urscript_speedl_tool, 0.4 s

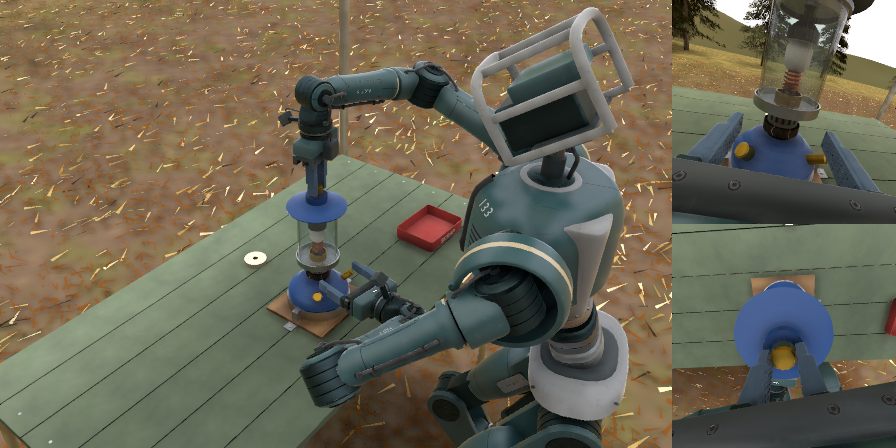R -42 687 1166, 0 100 -1, 46 1 89, 27. L 9 886 1108, -68 0 73, 73 0 68, 90. Base. Camera 1015, 0 56 83, 100 0 0

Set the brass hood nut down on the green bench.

speedl(in_tool([0.002, 0.000, -0.011, 0.00, -0.01, -0.78]), a=5) # right
rq_move(255) # right
speedl(in_tool([0.000, 0.000, 0.000, 0.00, 0.00, 0.00]), a=5) # left
rq_move(46) # left
set_base([0.000, 0.000, 0.000])
